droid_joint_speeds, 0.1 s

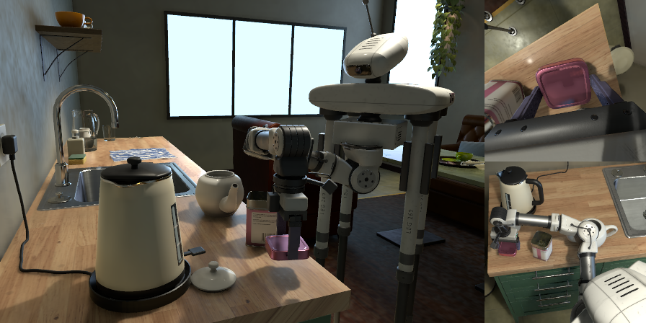R joints 49 108 -81 94 -72 98 -85, 757 -1 67, 1 0 -100, 74 67 0, 89. Torso joints 637. Camera 1408 317 400, -81 -55 -21, -56 83 2

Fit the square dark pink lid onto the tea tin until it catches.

[-0.01, 0.28, 0.29, -0.18, 0.28, 0.31, 0.01, 0.29, 0.000]
